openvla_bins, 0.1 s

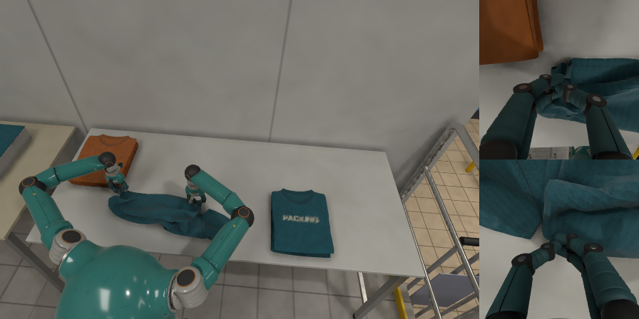R -208 215 1520, -3 67 74, -99 -11 6, 0, tips 0 -3 144, 12 1 146, -12 1 146. L -592 157 1552, -3 67 75, 98 15 -9, 0, tips 0 1 142, 12 -1 145, -12 1 144. Base. Camera 1332, 4 -67 -74

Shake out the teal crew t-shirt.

128 128 128 128 128 128 0 128 128 128 128 128 128 128 128 128 131 128 128 127 129 128 16 128 136 129 128 120 129 128 121 129 128 128 128
